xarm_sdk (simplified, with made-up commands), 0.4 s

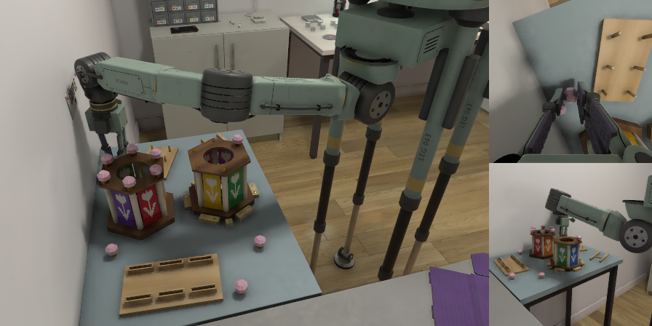R 693 -423 51, 2 2 -100, -73 69 -1, 23. Base. Camera 958 420 617, -53 -61 -59, -76 66 -1
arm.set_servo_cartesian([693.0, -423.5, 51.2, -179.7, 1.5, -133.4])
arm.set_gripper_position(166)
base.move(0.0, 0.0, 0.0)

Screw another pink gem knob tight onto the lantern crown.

arm.set_servo_cartesian([652.8, -354.7, 115.1, -179.4, 0.3, -92.8])
arm.set_gripper_position(0)
base.move(-0.1, 0.0, 0.0)
